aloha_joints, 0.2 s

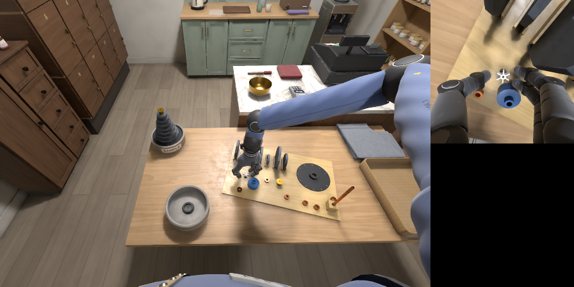R joints 84 30 -124 101 -55 -12 -130, 669 -161 842, 0 0 -100, 31 -95 0, 45, tips 0 -35 177, 15 33 178, -15 33 178. Torso joints 917. Base. Head 0 50. Camera 135 -6 1728, 64 0 -77, 0 -100 0
[1.471, 0.529, -2.162, 1.763, -0.953, -0.206, -2.261, 0.30, 0.000, -0.035, 0.177, 0.015, 0.033, 0.178, -0.015, 0.033, 0.178, 0.917, 0.000, 0.000, 0.000, 0.001, 0.871]

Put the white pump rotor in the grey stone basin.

[1.471, 0.529, -2.162, 1.764, -0.953, -0.206, -2.261, 0.23, 0.000, -0.030, 0.177, 0.015, 0.028, 0.178, -0.015, 0.028, 0.178, 0.917, 0.000, 0.000, 0.000, 0.001, 0.871]
